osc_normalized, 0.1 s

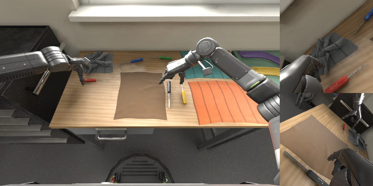R 503 -160 837, 0 0 -100, 0 100 0, 65, tips 15 -6 124, 16 103 125, 6 44 75, -10 40 66, -21 39 60. L 555 293 837, 0 0 -100, -100 0 0, 68, tips 15 10 124, 15 -103 125, 6 -44 74, -9 -40 66, -21 -39 60. Base. Head 0 52. Camera 102 1 1335, 56 0 -83, 0 -100 0

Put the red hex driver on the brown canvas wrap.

[-0.006, 0.002, -0.001, -0.002, 0.001, -0.014, 0.03, 0.002, 0.019, -0.026, -0.001, -0.037, -0.014, 0.000, 0.000, 0.000, 0.000, 0.000, 0.000, 0.000, 0.000, 0.000, 0.000, 0.000, 0.000, 0.000, 0.000, 0.000, -0.06, 0.001, -0.026, 0.004, 0.000, 0.022, 0.005, 0.000, 0.000, 0.000, 0.000, 0.000, 0.000, 0.000, 0.000, 0.000, 0.000, 0.000, 0.000, 0.000, 0.000]
